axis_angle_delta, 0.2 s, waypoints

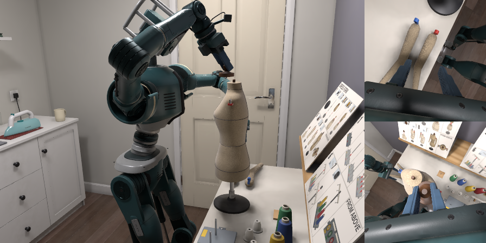R 368 -114 1348, 43 38 -82, 68 -73 1, 22. L 346 203 956, 6 -31 -95, -97 -26 2, 58. Base. Camera 607 -1141 1437, -36 90 -26, 93 36 -2

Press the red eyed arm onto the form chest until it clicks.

right position: -1.9 1.9 0.2; rotation: 0.06 -0.01 -1.00 1.4; gripper: 1.2
left position: -0.2 1.9 -5.3; rotation: -0.10 -0.12 -0.99 8.1
